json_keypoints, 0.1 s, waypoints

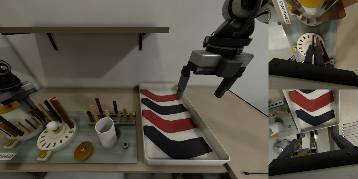R 353 -197 375, 0 0 -100, 0 -100 0, 110. L 429 521 213, 0 0 -100, 93 -37 0, 7. Base. Camera 128 2 545, 82 2 -58, 2 -100 0
{"right": {"points": [352.7, -196.7, 495.4, 352.8, -131.7, 375.4, 352.8, -261.7, 375.4]}, "left": {"points": [429.2, 521.4, 333.0, 441.7, 516.2, 213.0, 416.8, 526.0, 212.9]}, "base": [0.0, 0.0, 0.000]}

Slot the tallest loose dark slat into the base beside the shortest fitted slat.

{"left": {"points": [429.1, 521.4, 323.9, 438.6, 517.4, 203.9, 420.0, 524.8, 203.9]}, "base": [-0.1, 0.1, 0.000]}
